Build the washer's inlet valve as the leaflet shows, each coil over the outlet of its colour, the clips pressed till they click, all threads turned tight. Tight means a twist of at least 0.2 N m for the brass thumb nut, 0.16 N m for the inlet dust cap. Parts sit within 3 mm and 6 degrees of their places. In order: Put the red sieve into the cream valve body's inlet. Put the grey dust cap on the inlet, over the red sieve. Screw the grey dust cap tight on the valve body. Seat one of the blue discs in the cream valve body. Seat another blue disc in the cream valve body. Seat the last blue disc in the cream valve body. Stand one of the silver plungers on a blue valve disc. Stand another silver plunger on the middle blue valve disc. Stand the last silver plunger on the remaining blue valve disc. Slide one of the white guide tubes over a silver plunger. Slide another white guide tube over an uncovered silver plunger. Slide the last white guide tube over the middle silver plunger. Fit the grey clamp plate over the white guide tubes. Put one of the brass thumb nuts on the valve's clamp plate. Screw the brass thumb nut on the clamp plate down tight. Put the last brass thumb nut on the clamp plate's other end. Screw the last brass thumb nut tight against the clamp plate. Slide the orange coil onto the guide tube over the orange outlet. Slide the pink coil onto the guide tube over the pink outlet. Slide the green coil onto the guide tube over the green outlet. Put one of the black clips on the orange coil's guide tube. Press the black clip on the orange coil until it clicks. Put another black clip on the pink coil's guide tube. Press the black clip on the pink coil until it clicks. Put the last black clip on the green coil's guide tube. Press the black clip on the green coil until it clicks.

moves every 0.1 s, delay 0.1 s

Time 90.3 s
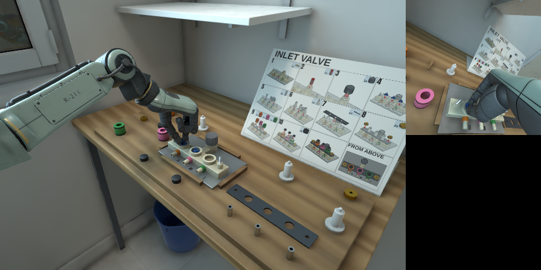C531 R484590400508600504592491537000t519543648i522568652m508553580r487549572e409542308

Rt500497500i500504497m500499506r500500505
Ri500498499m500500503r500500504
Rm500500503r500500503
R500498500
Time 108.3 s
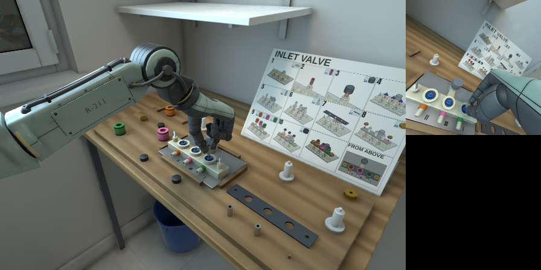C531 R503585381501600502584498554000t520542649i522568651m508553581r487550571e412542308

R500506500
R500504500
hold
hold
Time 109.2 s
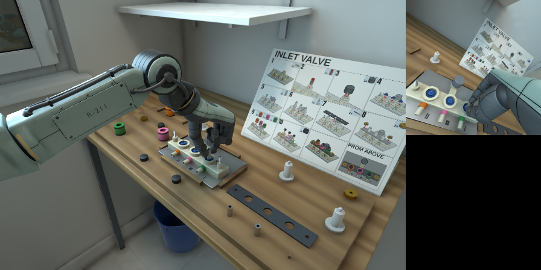C531 R503588381501600502584498554001t520541649i522568651m508553581r487550571e412542307

Rt500499500i500501500
Ri500502500
Rt500495500i499505500m500500501
Rt500495500i499507500m500500503r500499504
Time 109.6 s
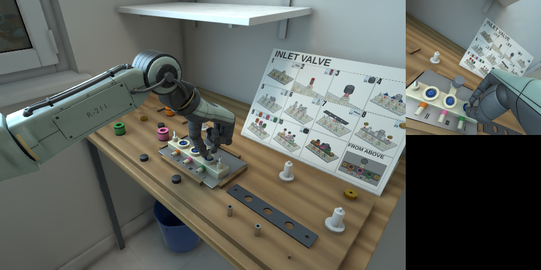C531 R503588381501600502584498554003t520539649i521571651m508553581r487550571e412542307

Rt500497500m500501504r500499506
Rm499501504r500499506
Ri500501499r500499504
R500498500m500500503
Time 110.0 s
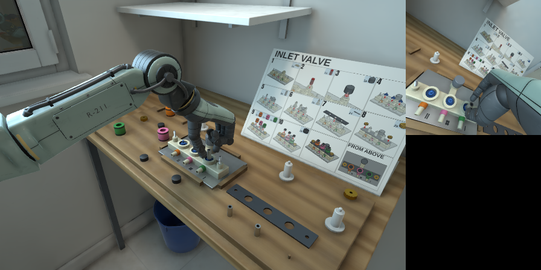C531 R503588381501600502584498554009t520536649i521576650m508553586r487549578e412542307

R500495499r500500502
R501489496m500500502r500500501
R503485491m500500502
R509486478m500499502
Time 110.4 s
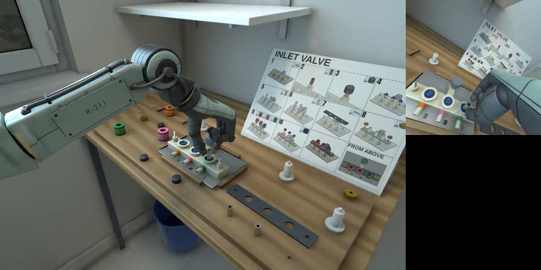C531 R504582378501600502584498554009t520536649i521576650m508553589r487549580e412542307

R514491465499500500500t500499500i500501500
R516498458
R517503456499500501500
R518506455
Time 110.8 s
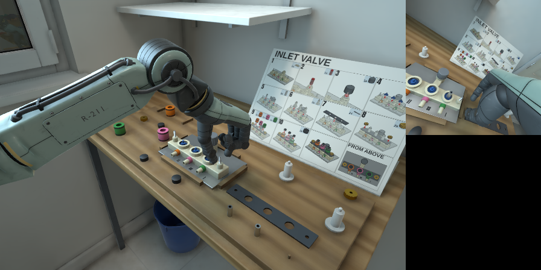C531 R511582362500600502584499554010t520535649i521577650m508552590r487549580e412542305

R518507456499500500500
R518508456
R517509456
R515510460499500500500
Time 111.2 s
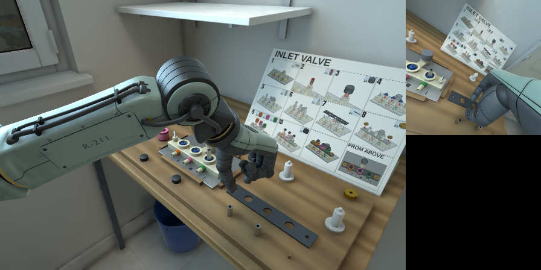C531 R520585342500600501584499555010t520535649i521577650m508552590r487549580e414542305

R513512466
R510512476
R506511485
R503508493
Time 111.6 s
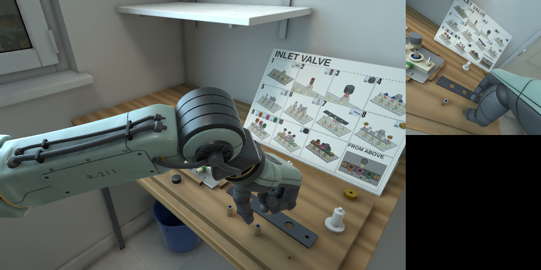C531 R525590331500600501584500555010t520535649i521577650m508552590r487549580e417542304

R501504498
R500501500499500500500
hold
hold
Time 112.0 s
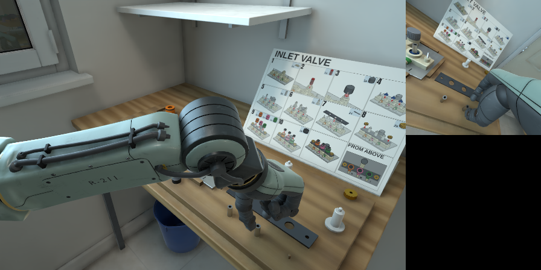C531 R525592330500600500584500555010t520535649i521577650m508552590r487549580e417541304

hold
hold
R500508500
R500516500
R500515501
